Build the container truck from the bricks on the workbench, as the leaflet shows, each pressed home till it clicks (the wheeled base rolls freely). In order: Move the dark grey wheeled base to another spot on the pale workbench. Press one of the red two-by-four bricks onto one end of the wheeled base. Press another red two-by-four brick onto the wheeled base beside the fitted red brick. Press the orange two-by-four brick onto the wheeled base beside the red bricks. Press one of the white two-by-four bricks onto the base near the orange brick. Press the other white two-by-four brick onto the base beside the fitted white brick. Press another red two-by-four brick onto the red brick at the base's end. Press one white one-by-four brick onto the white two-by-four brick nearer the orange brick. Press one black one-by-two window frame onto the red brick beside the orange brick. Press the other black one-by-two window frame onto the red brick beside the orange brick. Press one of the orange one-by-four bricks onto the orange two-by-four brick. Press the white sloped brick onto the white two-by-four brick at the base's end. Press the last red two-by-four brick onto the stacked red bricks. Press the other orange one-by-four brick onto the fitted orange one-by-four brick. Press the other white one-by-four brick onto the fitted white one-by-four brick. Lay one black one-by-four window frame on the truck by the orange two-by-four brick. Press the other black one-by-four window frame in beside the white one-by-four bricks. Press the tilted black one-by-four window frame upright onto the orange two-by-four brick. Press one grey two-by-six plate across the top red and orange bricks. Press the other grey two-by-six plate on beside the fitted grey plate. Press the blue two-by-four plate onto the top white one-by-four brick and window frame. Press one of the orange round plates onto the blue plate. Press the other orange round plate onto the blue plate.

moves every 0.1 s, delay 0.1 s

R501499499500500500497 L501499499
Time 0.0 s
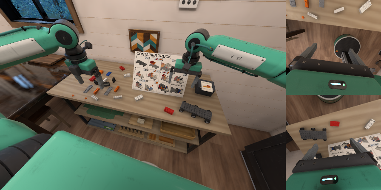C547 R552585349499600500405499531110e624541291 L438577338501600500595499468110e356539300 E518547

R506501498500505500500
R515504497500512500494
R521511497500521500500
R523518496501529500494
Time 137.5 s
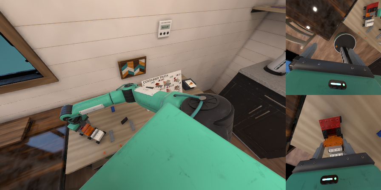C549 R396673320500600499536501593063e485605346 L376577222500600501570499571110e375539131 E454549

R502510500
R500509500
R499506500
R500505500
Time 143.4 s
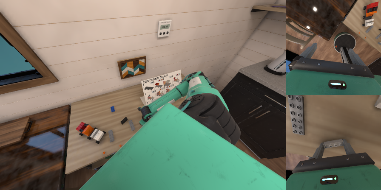C549 R508697336500600500568500574063e583595361 L376577223500600501570499571110e374539131 E454549

hold
hold
R492487497
R481475495500498500500
R465473492500496500500
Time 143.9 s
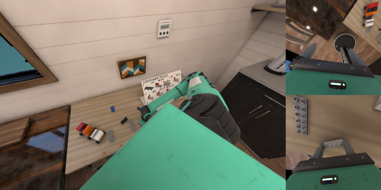C549 R505693335500600500568500574063e583595361 L376577223500600501570499571110e374539131 E454549

R450477489500495500500
R444482487500495500500e450520508
R442485487501494500500e446519507
R442487487501494500500e444518504
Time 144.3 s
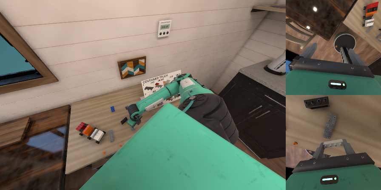C549 R481684330500600500560500580063e562603365 L376577223500600501570499571110e374539131 E454549

R442488486500493501500
R442488486500493501500
R442488487500493500500
R442489487500493500500
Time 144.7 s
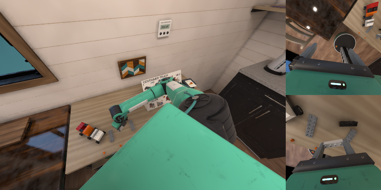C549 R458679325500600500553500585063e544608365 L376577222500600501570499571110e374539131 E454549

R442489487500493501500
R442490486500494501500
R443491487500494501500
R443493487501494500500
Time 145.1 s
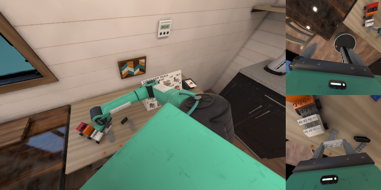C549 R433675319501600499544500590063e519610360 L376577222500600501570499571110e375539131 E454549

R447496488501495500500
R459501491500496501500
R474505495
R488505498
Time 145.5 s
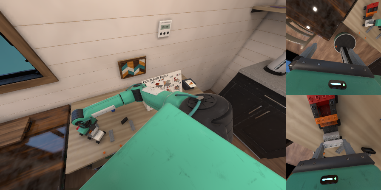C549 R411675315501600500538500593063e496610351 L376577223500600501570499571110e375539131 E454549

hold
hold
R502499500
hold
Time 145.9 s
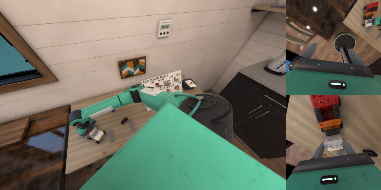C549 R410676315500600500538500593063e495610350 L376577222500600501570499571110e375539131 E454549

hold
hold
R502499501
hold
hold
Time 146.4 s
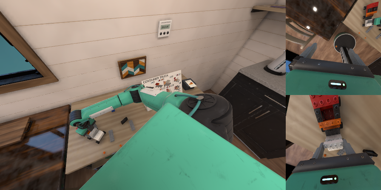C549 R410676315500600500538500593063e495610350 L376577222500600501570499571110e375539131 E454549

hold
R501502500
R501506501499499500500
R502506501
R502505500
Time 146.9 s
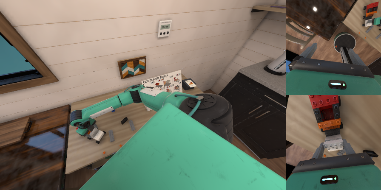C549 R410677315500600499537501593063e495610350 L376577222500600501570499571110e375539131 E454549

R501506500
R501509500
R502512500
R502512500
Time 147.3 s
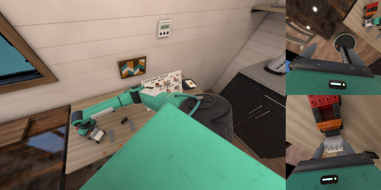C549 R409679315500600499537501593063e495611349 L376577223500600501570499571110e374539131 E454549

hold
hold
R504512499
hold
